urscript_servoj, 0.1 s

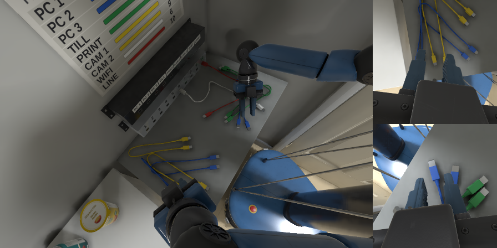R joints -2 3 79 31 -106 -125, 358 -93 854, -40 49 -77, 77 64 0, 28. L joints 28 -15 139 21 -101 -38, 384 288 1056, 46 -15 -87, -31 -95 0, 28. Torso joints 804. Base. Camera 308 269 1464, 34 -29 -90, -81 -57 -13
servoj([-0.0375, 0.0591, 1.3731, 0.5494, -1.8467, -2.1850]) # right
rq_move(180) # right
servoj([0.4835, -0.2651, 2.4191, 0.3615, -1.7701, -0.6574]) # left
rq_move(179) # left
set_torso([0.804])
set_base([0.000, 0.000, 0.0000])

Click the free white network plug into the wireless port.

servoj([-0.0534, 0.0685, 1.3437, 0.5427, -1.8357, -2.2042]) # right
servoj([0.4829, -0.2630, 2.4166, 0.3615, -1.7701, -0.6567]) # left
